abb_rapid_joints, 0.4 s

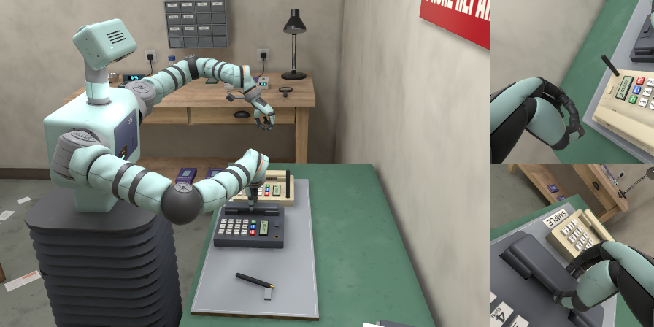R joints 75 40 -70 92 113 -64 -14, 466 1 68, -1 -2 -100, -2 100 -2, 30, tips 13 17 104, 18 59 105, 4 60 104. L joints 75 86 -59 117 101 -67 47, 495 253 214, 0 0 -100, -91 42 0, 0, tips 14 -34 90, 17 -43 91, 6 -37 57. Torso joints 258. Base. Camera 578 -1141 756, -10 90 -43, 99 10 -3
T_ROB_R: MoveAbsJ [75.3,39.9,-69.7,92.2,113.1,-64.1,-13.5], vmax, fine, tool0;
T_ROB_R: g_MoveTo 30.0;
T_ROB_R: Set_thumb [13.2,16.9,104.3];
T_ROB_R: Set_index [17.7,59.4,104.8];
T_ROB_R: Set_middle [3.6,59.7,104.3];
T_ROB_L: MoveAbsJ [74.9,86.0,-58.7,116.5,101.4,-67.1,46.9], vmax, fine, tool0;
T_ROB_L: g_MoveTo 0.0;
T_ROB_L: Set_thumb [14.4,-33.6,90.1];
T_ROB_L: Set_index [17.0,-42.8,91.3];
T_ROB_L: Set_middle [5.6,-36.8,56.7];
Set_torso [258.0];
Set_base [0.0,0.0,0.0];

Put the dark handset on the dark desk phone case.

T_ROB_R: MoveAbsJ [75.8,40.1,-69.7,92.5,113.6,-64.6,-13.0], vmax, fine, tool0;
T_ROB_R: g_MoveTo 15.1;
T_ROB_R: Set_thumb [15.2,44.5,95.3];
T_ROB_R: Set_index [17.0,41.1,99.2];
T_ROB_R: Set_middle [3.7,51.7,101.9];
T_ROB_L: MoveAbsJ [75.0,86.1,-58.7,116.6,101.5,-67.2,47.0], vmax, fine, tool0;
T_ROB_L: Set_thumb [15.4,-35.6,89.1];
T_ROB_L: Set_index [17.0,-41.0,90.0];
T_ROB_L: Set_middle [5.5,-36.8,56.8];
Set_base [0.2,0.1,0.0];
